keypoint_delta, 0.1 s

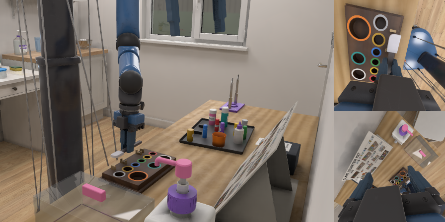R 66 33 693, 13 99 -9, -92 8 -37, 94. L -117 444 992, -4 100 -7, -86 0 51, 13. Base. Camera 517, 1 30 95, 100 -4 0

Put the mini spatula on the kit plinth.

R500500500 L501501500503501497495501501 B500500500
